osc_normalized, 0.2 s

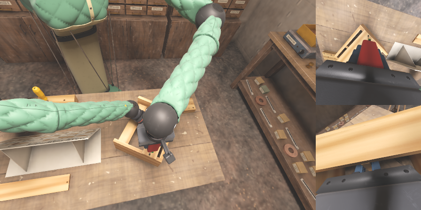R 766 86 79, 69 44 -58, 54 -84 0, 16. L 848 -40 308, 1 0 -100, -42 -91 -1, 42. Base. Camera 950 -182 868, -35 39 -85, 58 80 13

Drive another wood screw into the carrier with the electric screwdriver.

[0.000, 0.000, 0.000, 0.000, 0.000, 0.000, 0.99, 0.000, 0.000, 0.000, 0.000, 0.000, 0.000, 0.42, 0.000, 0.000, 0.000]
